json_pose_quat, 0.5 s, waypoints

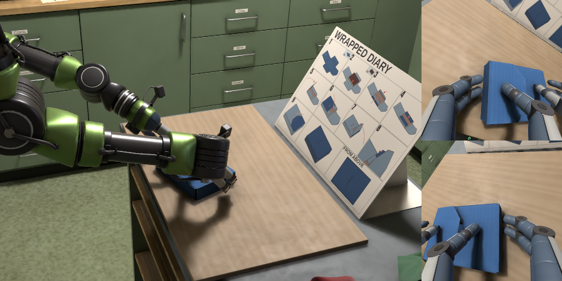R 527 -76 53, 45 46 -77, 49 -84 -21, 42, tips 0 -30 146, 12 29 147, -12 29 146. L 464 51 57, 65 1 -76, 34 -90 28, 31, tips 0 25 145, 12 -23 146, -12 -23 146. Base. Camera 214 -1104 799, 24 82 -52, 96 -26 3
{"right": {"position": [0.527, -0.076, 0.053], "rotation": [0.182, -0.916, -0.213, -0.287], "gripper": 0.042, "thumb": [0.000, -0.030, 0.146], "index": [0.012, 0.029, 0.147], "middle": [-0.012, 0.029, 0.146]}, "left": {"position": [0.464, 0.051, 0.057], "rotation": [0.075, 0.912, 0.215, 0.340], "gripper": 0.031, "thumb": [0.000, 0.025, 0.145], "index": [0.012, -0.023, 0.146], "middle": [-0.012, -0.023, 0.146]}, "base": [0.000, 0.000, 0.000]}

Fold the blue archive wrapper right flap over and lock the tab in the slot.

{"right": {"position": [0.526, -0.076, 0.049], "rotation": [0.184, -0.917, -0.213, -0.284], "gripper": 0.039, "thumb": [0.000, -0.027, 0.145], "index": [0.012, 0.028, 0.146], "middle": [-0.012, 0.029, 0.147]}, "left": {"position": [0.460, 0.060, 0.055], "middle": [-0.012, -0.022, 0.146]}}
